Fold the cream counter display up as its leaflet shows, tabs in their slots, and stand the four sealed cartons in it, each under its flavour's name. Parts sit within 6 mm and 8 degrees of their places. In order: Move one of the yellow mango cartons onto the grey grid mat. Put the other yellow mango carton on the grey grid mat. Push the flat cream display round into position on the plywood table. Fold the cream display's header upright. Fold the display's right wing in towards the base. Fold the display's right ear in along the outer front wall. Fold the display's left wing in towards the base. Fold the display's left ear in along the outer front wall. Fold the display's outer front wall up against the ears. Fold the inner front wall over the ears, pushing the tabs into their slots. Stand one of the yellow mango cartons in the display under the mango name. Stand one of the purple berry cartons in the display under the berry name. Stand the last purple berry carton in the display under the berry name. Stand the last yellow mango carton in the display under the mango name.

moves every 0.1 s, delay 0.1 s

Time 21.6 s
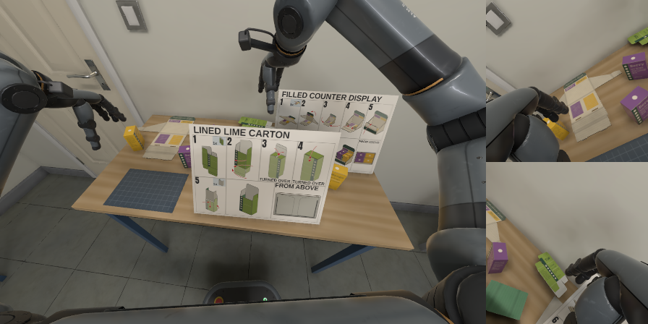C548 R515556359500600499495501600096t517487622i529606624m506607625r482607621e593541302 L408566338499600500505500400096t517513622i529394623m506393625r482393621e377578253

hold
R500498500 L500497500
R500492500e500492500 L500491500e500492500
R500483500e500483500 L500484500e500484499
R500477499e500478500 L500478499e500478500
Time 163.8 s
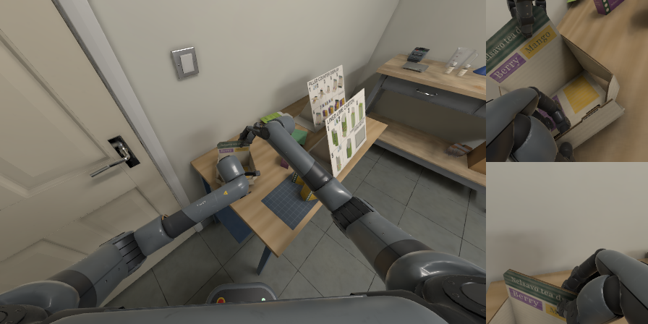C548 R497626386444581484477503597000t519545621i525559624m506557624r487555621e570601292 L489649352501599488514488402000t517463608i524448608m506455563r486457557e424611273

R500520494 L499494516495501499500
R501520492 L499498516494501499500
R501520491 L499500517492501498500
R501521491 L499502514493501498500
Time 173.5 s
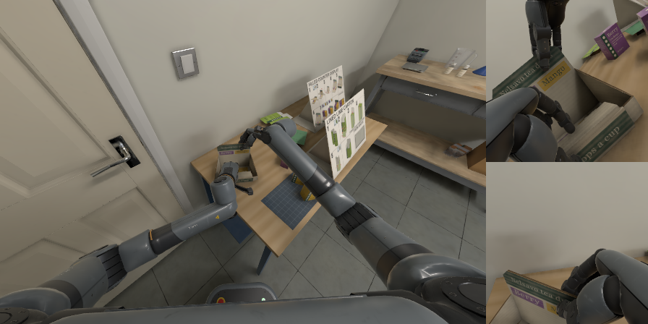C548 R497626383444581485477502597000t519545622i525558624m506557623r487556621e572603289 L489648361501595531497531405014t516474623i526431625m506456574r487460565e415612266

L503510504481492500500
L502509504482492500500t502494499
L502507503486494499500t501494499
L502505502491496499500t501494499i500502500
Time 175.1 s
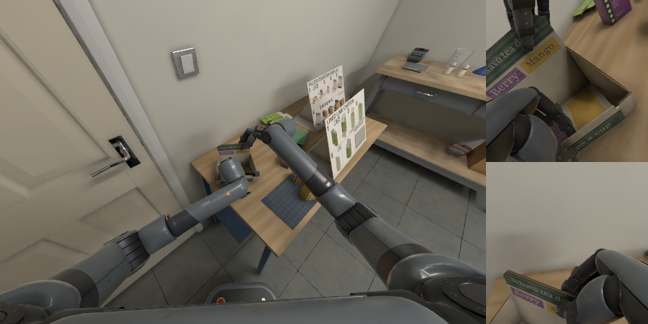C548 R497626383444581485477502597000t519545622i525558624m506557623r487556621e572603289 L490651360500600500511500401001t516464622i525438624m506456568r487459561e426611274

L501503501498500500500t502487496i499518494
L501503501497500500500t502487496i498519493m500500499
L501504501495500499500t502486495i498521491r500499499
L501505501493501499500e501497506
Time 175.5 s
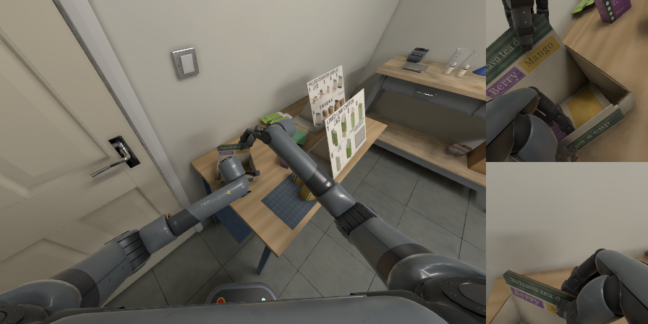C548 R497626383444581485476502597000t519544622i525558624m506557623r487556621e572603289 L490651360500600497512497401000t516462622i525438625m506456568r487459561e426611275

L501505501492501499500t503485494i498523490m500500499
L501505501491501499500t503484494i498524490r500500499
L501506501491501499500t503483493i498525489
L502506500491501499500t503482492m500500499
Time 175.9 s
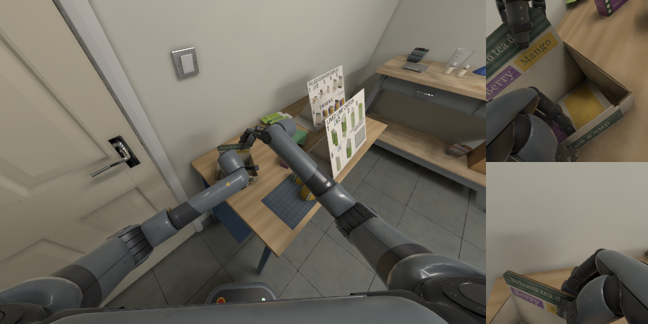C548 R497626382444581484476502597000t519544622i525558624m506557623r487556621e572603289 L490651360501599487512487402000t516463622i525438625m506456567r487458559e427610277

L502507500490501499500t503480492i498526488
L502507499491501499500
L502507498492501499500t504478491i498528487m500500499r500500499
L502507498494501499500t504477490
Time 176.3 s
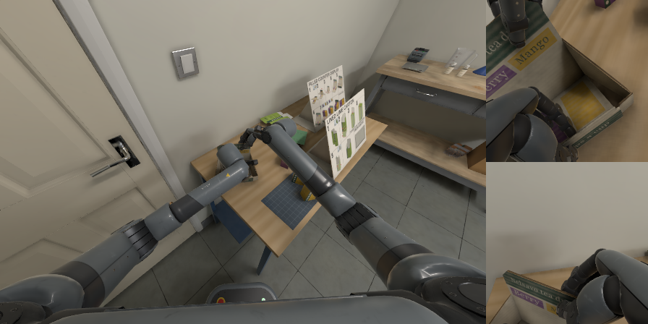C548 R497626382444581484476502597000t519544622i524558623m506557623r487556621e572603289 L490651360503597477512477403000t516463622i525438624m506456566r487458559e430608280

hold
L502507497497501500500t504475488i498529485r500499499
hold
Lt504473487i497531484m500499499
Lt504475489i497529486r500500499
L502509497t504479491i498526488m500499498
Lt503482492i498523490
L502510497t503484494i498521492
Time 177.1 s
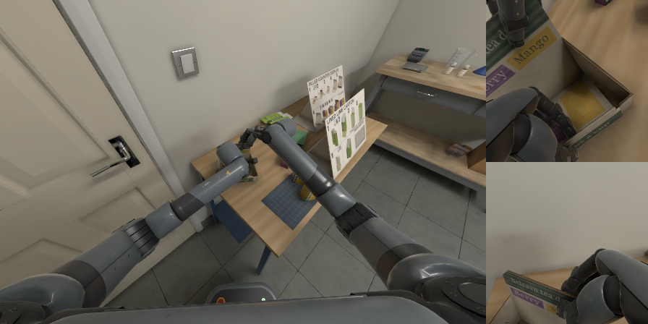C548 R497626383444581484477502597000t518544622i524558623m506557623r487556621e572603289 L490651360503597475512475404000t516463622i525438624m506455564r486457557e431608281

Lt503485494i499520492
Lt503486495i499519493
L502509497
Lt502487495i498518493
hold
Li499518494
Lt502487496
R500520499t502520491i499488496m500494498r500497499 Li499517494
R500519499t500505498i500497499m500498499r500499500 Lt502488496
R501517499t500499500i500501500m500501500r500501500
R501514499t500499500i500501500m500501500r500502500
R500503500t500499499i500502500m500502500r500502500 Lt502485495
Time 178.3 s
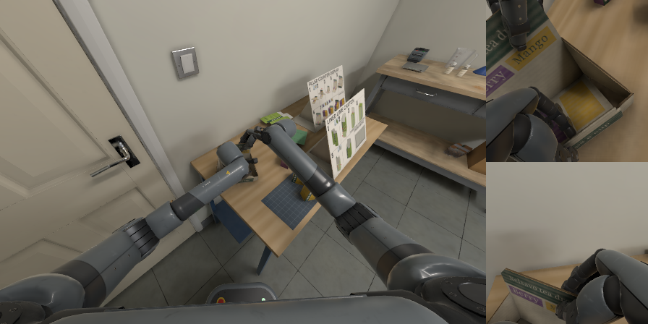C548 R497628382445582483476504597000t519542622i525558624m506557623r487556621e572603288 L490651360503597474512474404001t516465623i525440624m506455563r486457557e431608280

R500498500t500499499i500503500m500503500r500503500
R501498501t499490500i501508500m500508500r499509500 L500507497
R502497502t498482501i501512501m500511501r499512500 L500506498
R505494502t498489501i500505501m500504501r500505500
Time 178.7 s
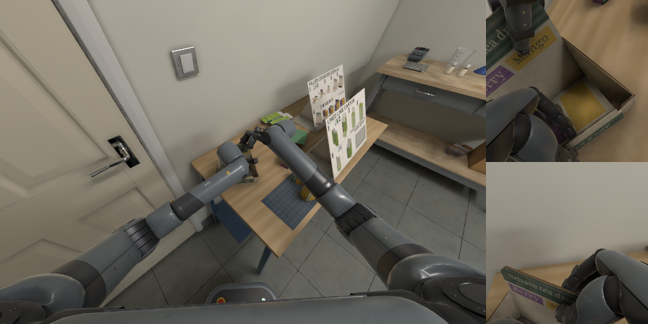C548 R497628381445582482477506597007t518539622i525562624m506561623r486560621e572603288 L490651359503596474511473404002t516466623i525441623m506455563r486457557e431608280

R510486503t499490501i501506501m500506501r499506500
R516479504500499499500i500504500 Lt503483494i499513495
R518477502502497497500t500495501m500505500r499506500 L500507498
R519480497505495493500m500502500r500503500
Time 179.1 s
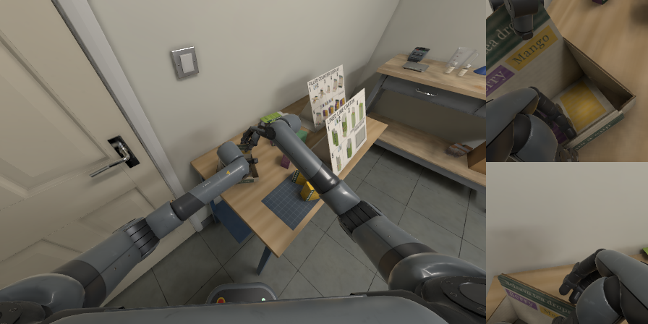C548 R502622382446582482476506597030t517524623i526571625m506570625r485570621e574601289 L490652359503596473511473404002t515466623i525441623m506455563r486457557e431608280

R518488490508491487500t500497500m500502500r500503500
R517494484511488482500t500498500i500501500m500502500
R517496481512486480500t500498500
R517497481513486480500t500498500i500501500m500502500r500501500
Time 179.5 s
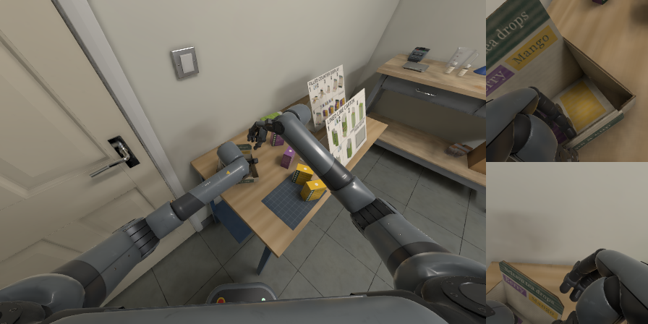C548 R510616378463592487465499594036t517521624i526574625m506573625r485574621e582598288 L490652359503596473511473404002t515466623i525441623m506455563r486457557e431608280

R517499481513486481500
R516505481512485484500t500501500i500499500m500499500r500499500
R516519484510482491500
R516533487508480499500t500504500i500497500m500496500r500496500e523502475
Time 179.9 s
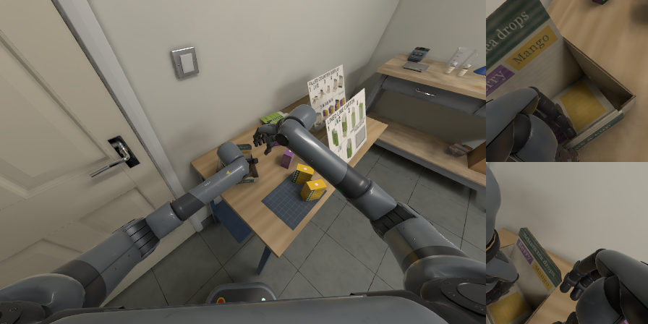C548 R518616370492600502445494583039t517519624i526574625m506575625r485574621e591596284 L490652359503596473511473404002t515466623i525441623m506455563r486457557e431608280

R516543489507478504500t500506499m500499500
R515546490506478507500t500501500i500500501r500499500
R513546491505481507500t500503500i500496500m500496500r500497500 L499506499
R509541494504486506500t501510498i500494499m500496499
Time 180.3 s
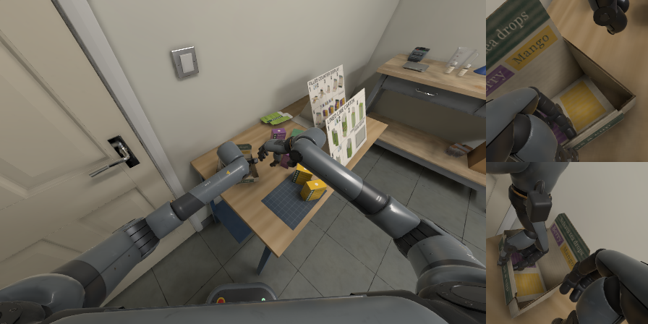C548 R525632364487599510422483560032t517524623i526572625m506572625r485571621e600596273 L490651359503596473511473404002t515466623i525441623m506455563r486457557e431608280

R504537497502492503500t500499500i500498499m500499500r500499500
R500532500t500503500i500497500m500499500r500499500
R498529500t501511497i499492498m500496499
R497525500500500500500t500499500i500501500m500500501
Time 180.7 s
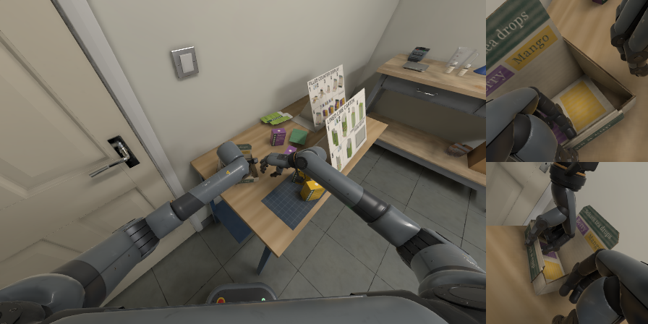C548 R527648363480597512416477548026t517526623i525568624m506570624r485569621e599599270 L490651359503596473511473404002t516466623i525441623m506455563r486457557e431608280

R494518500t500496501i500503501m500500501
R491510500m500501501
R489504499 Li499512496
R487505498t500497501
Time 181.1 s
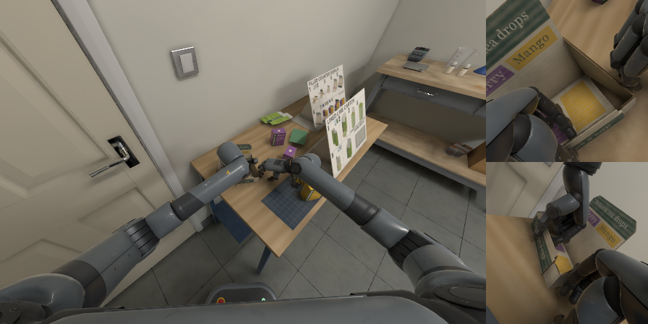C548 R524655363480597512416477548024t517527623i525568625m506568625r486568621e597602270 L490651359503596473511473404001t516466623i525441623m506455563r486457557e431608280

R485506498 L500506499
R484506497
R483507497t502500500i501508501 L501506500
R484507497i501511501 L502506500
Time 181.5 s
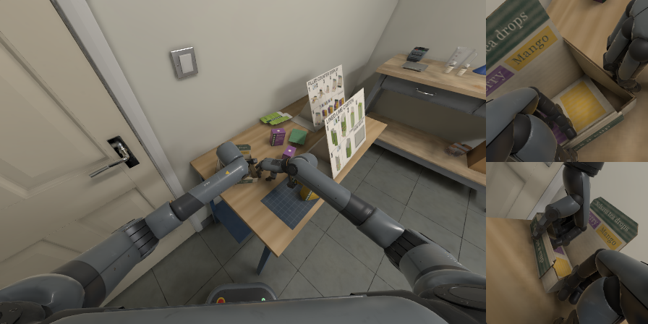C548 R521655363480597513416476549023t515524624i525560623m506568625r486568621e595603271 L489652359502596473512473404001t514466623i525441623m506455563r486457557e430608280

R485507497i501515502 Lt505484495i499513495
Rt502500500i502517502
R491507497i502520503 L505505500
R495506498i502521503
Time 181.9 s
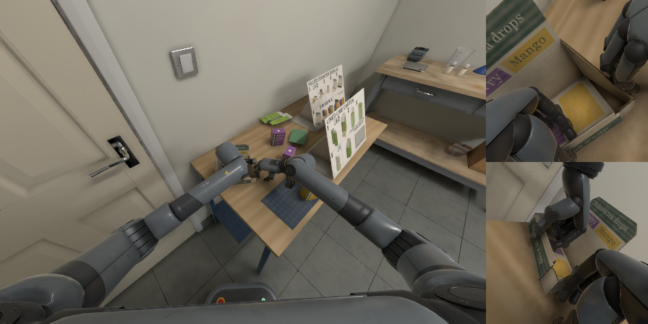C548 R519655363479597513416475549022t517525624i525559622m506568625r486568621e594603271 L488652359502596473512473405002t513467623i524443623m506455563r486457557e429608280

R501503499i502520503 L506504500
R506497499t501499501i502519502
R506482500 L506504500
R501470500500498499500t499495501i501512500m500502500r500502500
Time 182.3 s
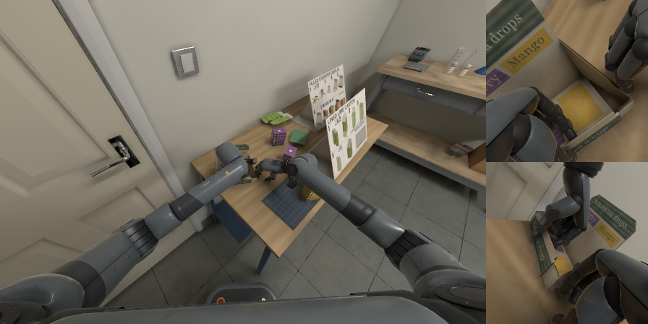C548 R522655362480597512416477549027t518527623i526572625m506568625r486568621e596602270 L489652358503596473512473405002t513467623i524443623m506455563r486457557e430608280

R491473497499494497500t499497500i501508499 L504504500
R482483496498490495500t499496500i501507499m500504500r500504500 L503504500
R472490495497486495500t499497499i501509499m500504499r500504500
R473498496497486494500t500497500i500499500m500504500r500504500 L500505501
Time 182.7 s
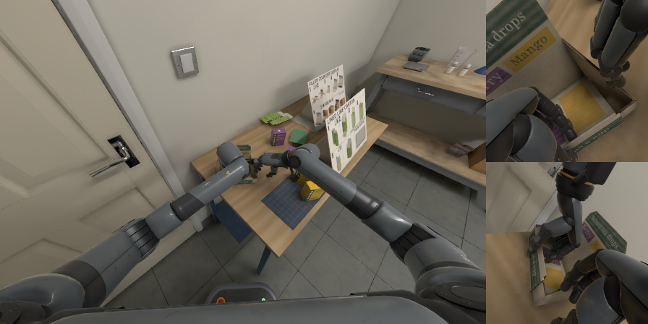C548 R519645361483598509411480542036t517523624i527580625m506570625r485570621e597598274 L490652359503596473511473405001t514467623i524444623m506455563r486457557e431608280

R475504496498488495500t500497500i499493500m500511502r500503500 L499505500
R480510495498490497500i499492500m500510502r499509501
R485513493m500512503
R488515494497496499500m500511503
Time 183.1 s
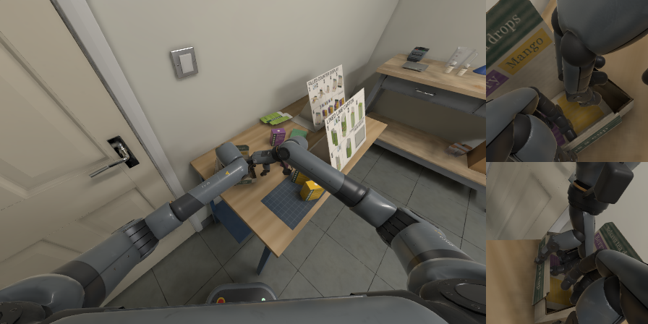C548 R512644361489599506405488528037t517519624i526577625m506569622r486563618e592597282 L489652359502596473512473405002t513468623i524444623m506455563r486457557e430608280

R493514497i500499500m500500501r498519505
Rm500497500r498522507 L503505502
Rr498525508
Rr498528508
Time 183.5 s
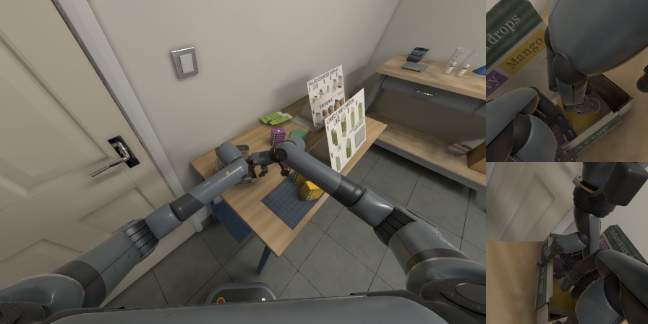C548 R511645361489599507404487527041t517519624i526575624m506577625r486558614e591597283 L489652359502596473512473405002t513468623i524444623m506455563r486457557e430608280

R494514495r497530508
R492516491r497533507 L504505502
R490518488r497536507
R490519489r497538506 L503506501
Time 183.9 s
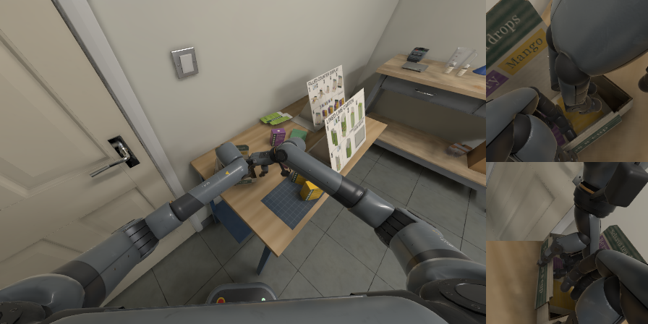C548 R511644361489599508405487527040t517519624i526575624m506576625r486560615e592597282 L489652359502596473512473405002t513468623i524444623m506455563r486457557e430608281

R497514499r499514501
R500515498r501488500
R501517497i500504502r501483500 L499505501
R501518497i500505503r501485499
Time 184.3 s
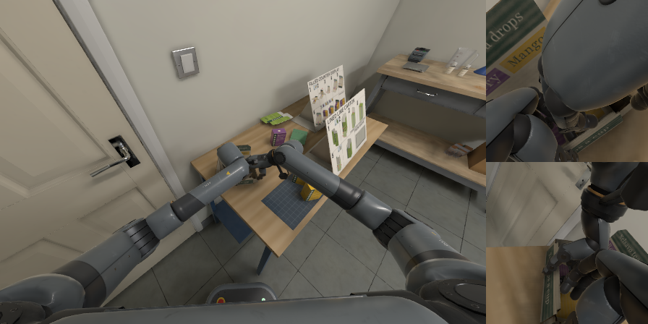C548 R508646358487599505404486526038t517519624i526572623m506576625r484590622e591598282 L490652359503596473511473404002t515468623i524444622m506455563r486457557e431608280

R502519497 L500506502
Ri501507503 Lt503482494
R501519497 L499506502
Ri501508502
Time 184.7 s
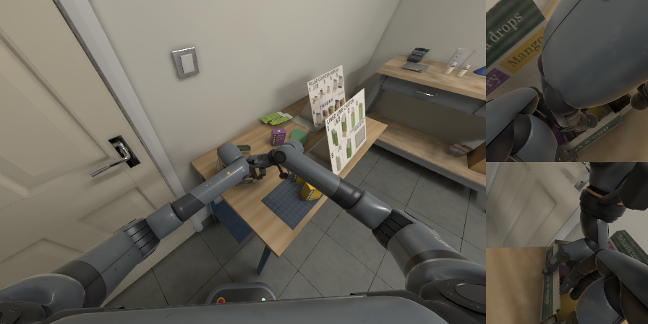C548 R508646358486599505404485526038t517518624i526572624m506576625r485576621e591598282 L490652359503596473511473404002t514468623i524444623m506455563r486457557e431608281

R500518497i501508501 L499507502
Ri501509501
Ri501509501
hold
Ri501510502
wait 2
R500514497i501511501
R500509497
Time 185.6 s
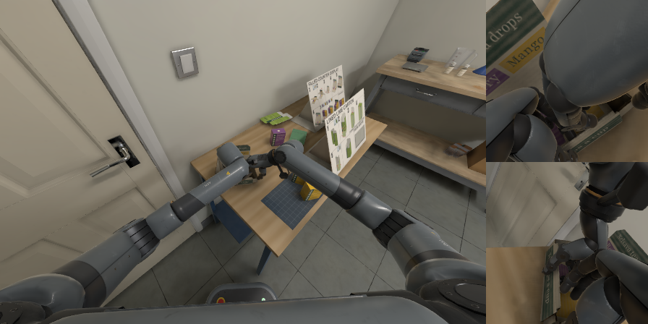C548 R508646358486599505404485526039t517519624i526573625m506576625r485576621e591598282 L490652359503596473511473404002t514468623i524444623m506455563r486457557e431608281

R500502498
R501494499t500501500i501507501m500498500r500499500
R506489502500501499500i500501501 L499505501
R512488504501504501500t500504499i500503499m500497499r500497500
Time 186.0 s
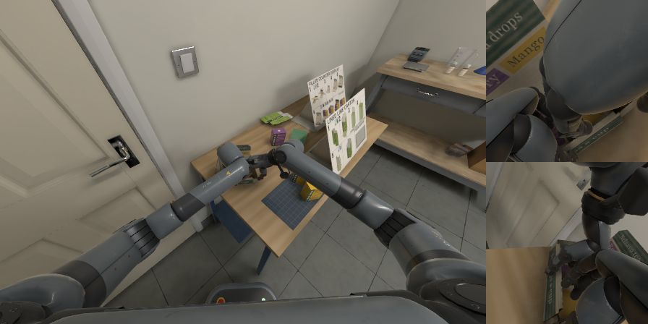C548 R509645357489599503404488525044t517519624i527583626m506575625r485575621e592597281 L490652359503596473511473404002t514469623i524445622m506455563r486457557e431608280

R522494504501509503500t500503500i500495499m500497500r500496500
R529498505501512505500t500505500m500495500r500495500
R531502504501513506500i499489499r500496500
R527505504502511506500t500503500i499488500m500497500r500497500
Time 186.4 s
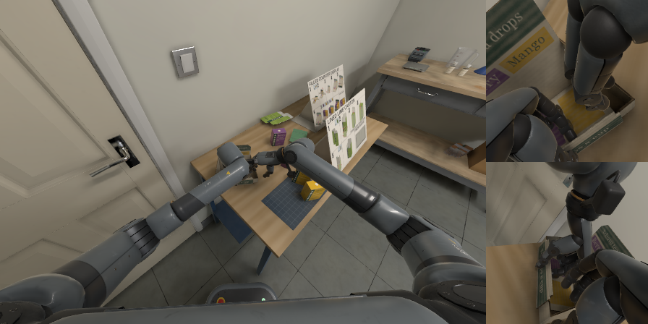C548 R518641358485599506408484536037t517522624i527580625m506571625r485571621e598597276 L490652358503596473511472405002t514469623i524445622m506455563r486457557e431608280

R519514503501507504500t500508498i500496499m500497499
R510521502500503501500t500501500i500499500m500499500
R505524502i500499500
R503524502500501500500t501508498i499492499m500497499
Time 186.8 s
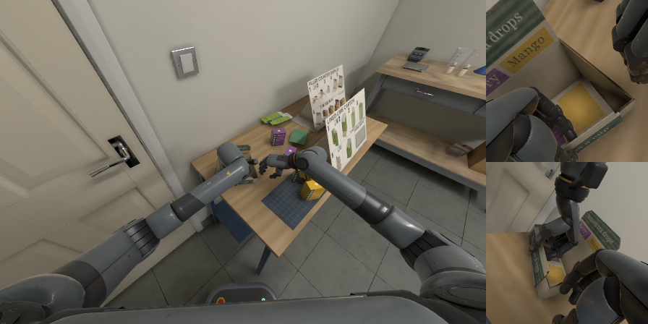C548 R526646359480597510414478546025t517528623i526572624m506567624r486568621e601599269 L490652359503596473511473404002t514469623i524445622m506455563r486457557e431608280

R500520501t500499500i500499500m500501500
R496515501i500499500m500501500 Lt502481494
R492509501
R488504500
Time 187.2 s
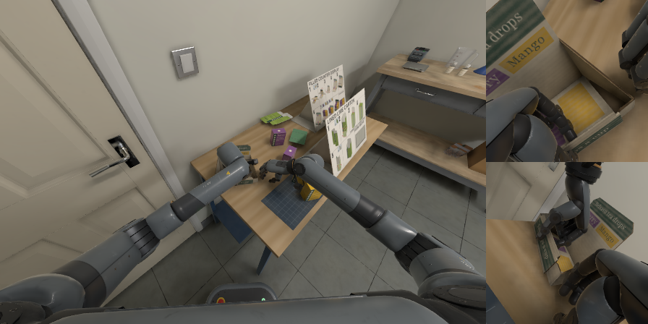C548 R526654359480597510415478547023t517528623i526569624m506567624r486568621e599601268 L490652359503596473511473404002t514469623i524445622m506455563r486457557e431608280

R488502499
R487502499t500499500
R487502498
R487503498i501507502
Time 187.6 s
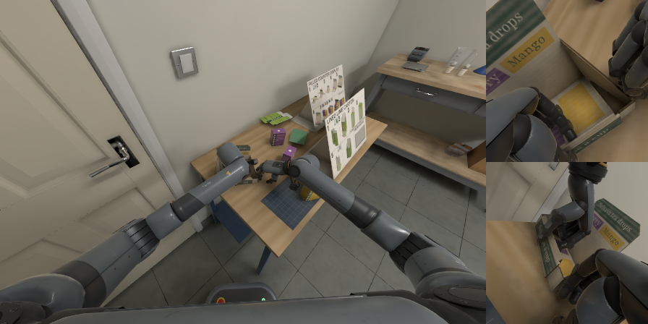C548 R522655359480597511415477547022t517526623i525562623m506568624r486568621e596602269 L490652359503596473512473405002t512468623i524445622m506455563r486457557e430608280

R487503498i501511502
R487503498i501514503 L502506500
R488503499i501517503 Lt506482495
R489503499i502519503 L503505500
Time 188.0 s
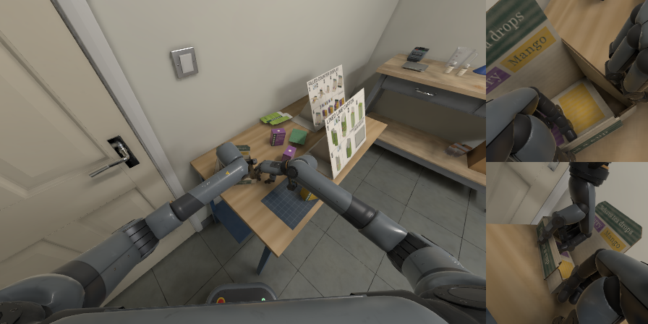C548 R520654359479597511415477547021t517526623i525558622m506568624r486568621e596603269 L489652359502596473512473405002t510468623i524445622m506455563r486457557e430608280

Ri502521503
Ri502523503
R492503499i502523503 L506504499
Ri502523502
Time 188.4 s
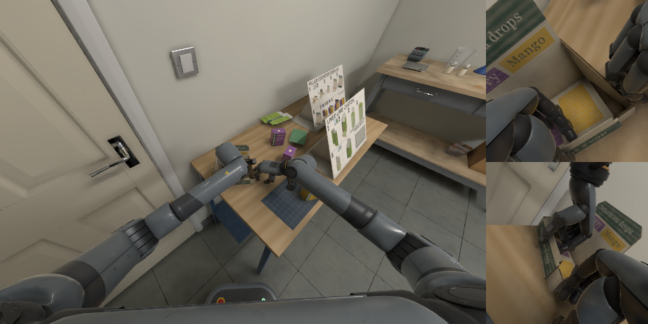C548 R519655359479597511415477547022t517526623i525561623m506568624r486568621e596603269 L488652359502596473512473405002t510468623i524445622m506455563r486457557e430608280

Ri502523502 L507505499
Ri502523501
Ri502524501
R491502499i502524501
R494502499500500499500t500499501
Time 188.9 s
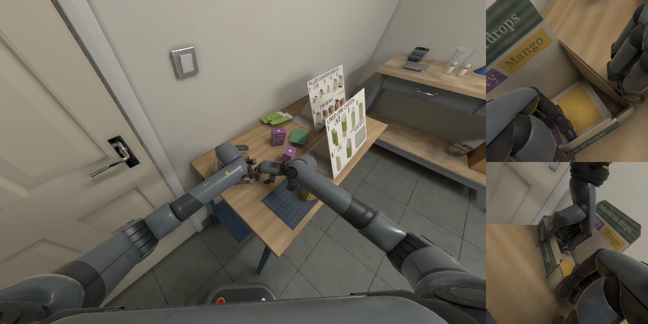C548 R520655359479597511415477547024t517526623i525566624m506568624r486568621e596603269 L488653359502596473512473405002t510468623i524445622m506455563r486457557e430608280

R497502498500501500500
R501502498500502500500t499497501i502520500
R504501498500503500500
R506501498500503499500t499493501i501513500
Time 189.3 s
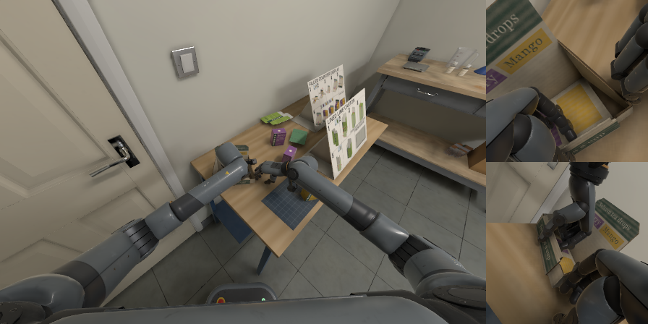C548 R521655358480597511416477549024t517530623i526574625m506568624r486568621e597603268 L489653359502596473512473405002t510468623i524445622m506455563r486457557e430608280

R507501499500502500500t499492501i501508500 L506504499
R504502500499501500500i500504500
R501502500t499494501i500499500
Rt499494501i500496500 L502505500
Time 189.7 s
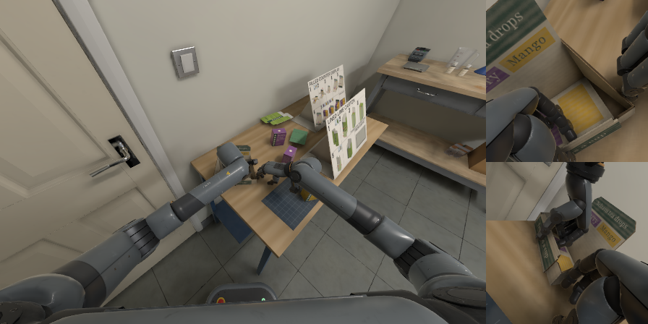C548 R524655358480597512418477552032t517527623i527582626m506568624r486568621e598603266 L490653359503596473511473404002t511468623i524445622m506455563r486457557e431608280

Ri499494500
Ri499493500 L501505500
Ri499493500 Lt507484495i500508497
Rt500496501i499493499 L500508500t507486496i500506498
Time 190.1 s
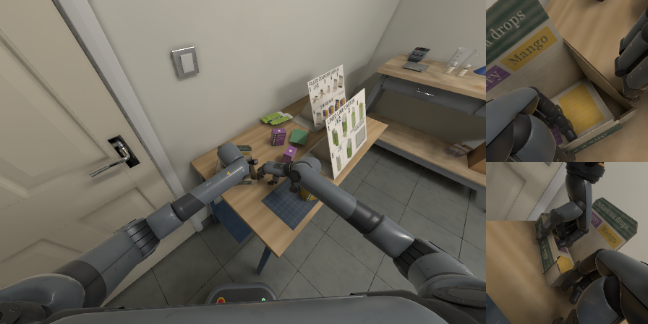C548 R524655358481597511418478552030t516525624i526576626m506568624r486568621e598603266 L490653359503596473511473404001t511468623i524445622m506455563r486457557e431608280

R501503500500500500500 L500510500t506488497i500504499
Ri500497499 L500510499t506489498i500502500
L500510499t505489498i500501500
L500511499t504490498
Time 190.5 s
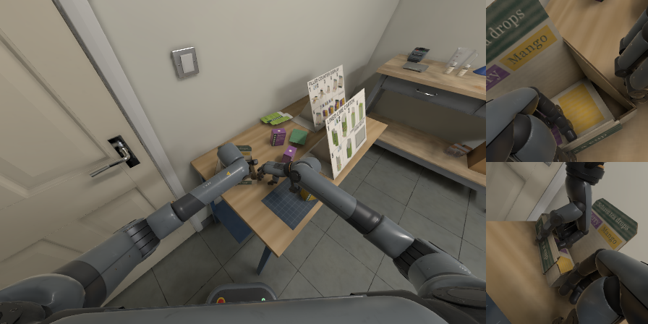C548 R524655358481597512418477552027t516524624i526569625m506568624r486568621e598603266 L490653359503596473511473404002t512469623i524446622m506455563r486457557e431608280

Rt500497500 L500511499i500499501
hold
Rt501498500 Lt503490498i500499501
L499509499
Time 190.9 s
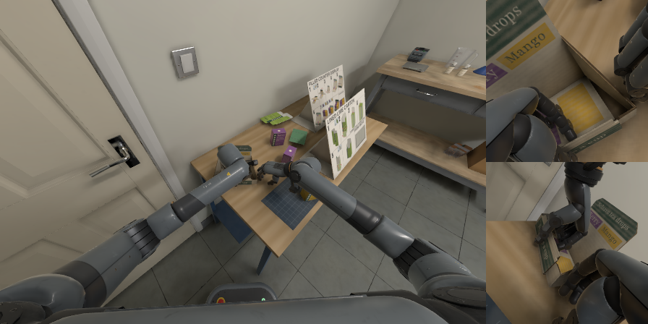C548 R523655358481597512418477552027t516524624i525568625m506568624r486568621e598603266 L490654359503596473511473404003t512470623i524445622m506455563r486457557e431608280

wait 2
R500502500500501500500 L500510499t502491498i500499501
R500501499501502501500
R500499498501503502500t501499500 Lt505490498i500499501
R499498499501504502500
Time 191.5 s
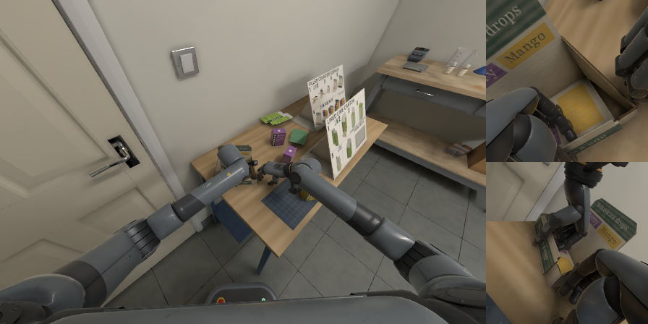C548 R523654357480597513419476554028t517524624i525568625m506568624r486568621e598603265 L490654359503596473511473404004t512470624i524445622m506455563r486457557e431608280

R496498500501503501500t500501500 L499510498
R494499501t499502500
R493500501
R492501501
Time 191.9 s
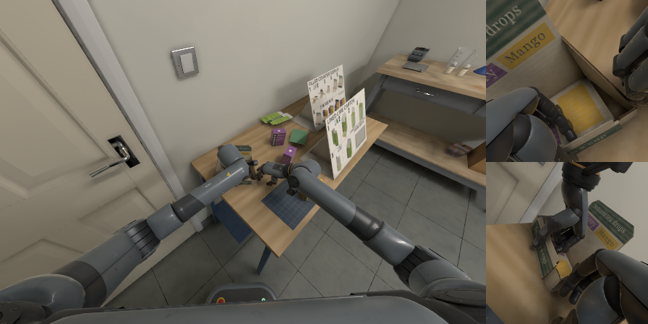C548 R522653357480597515421475556026t517525624i525566624m506568624r486568621e598605263 L490654359503596474511473404004t513471624i524446622m506455563r486457557e431608280

R491501500
R490501500i500505501 L500511498
R488502499i501508502
R487502499i501511502 L500510498
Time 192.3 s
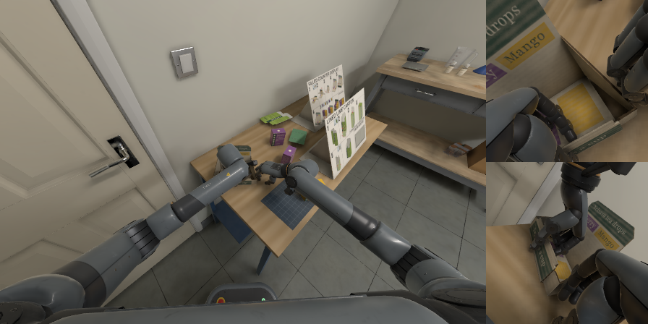C548 R520653357479597515422474557022t517525624i525560623m506568624r486568621e596606263 L490654359503596474511473404004t513471624i524446622m506455563r486457557e431608280

R486502499i501514503 L500510498
R486503499i501517503
Ri502519503
R489503499i502522504
